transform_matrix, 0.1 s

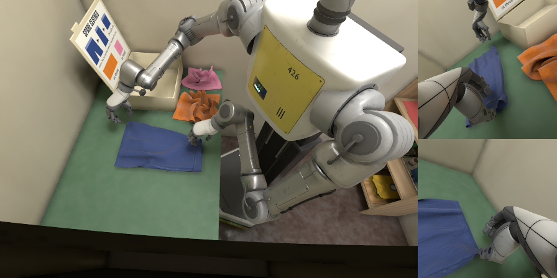R 555 -400 868, 3 4 -100, 99 14 3, 35, tips 14 26 134, 25 76 135, 6 77 135, -11 76 131. L 276 -146 860, 0 0 -100, -91 41 0, 35, tips 14 -25 134, 25 -76 135, 6 -76 136, -11 -77 131. Base. Camera 480 268 1654, -25 -43 -87, -89 45 3
right matrix: -0.146 0.989 0.028 0.555 0.989 0.145 0.040 -0.400 0.036 0.033 -0.999 0.868; gripper: 0.035; thumb: 0.014 0.026 0.134; index: 0.025 0.076 0.135; middle: 0.006 0.077 0.135; ring: -0.011 0.076 0.131
left matrix: -0.407 -0.913 -0.005 0.276 -0.913 0.407 0.001 -0.146 0.001 0.005 -1.000 0.860; gripper: 0.035; thumb: 0.014 -0.025 0.134; index: 0.025 -0.076 0.135; middle: 0.006 -0.076 0.136; ring: -0.011 -0.077 0.131
base: 0.000 0.000 0.000

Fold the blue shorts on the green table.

right matrix: -0.081 0.997 0.010 0.550 0.996 0.081 0.023 -0.393 0.022 0.012 -1.000 0.883; thumb: 0.014 0.025 0.134; middle: 0.007 0.077 0.135
left matrix: -0.393 -0.920 0.001 0.282 -0.920 0.393 0.003 -0.140 -0.003 0.000 -1.000 0.873
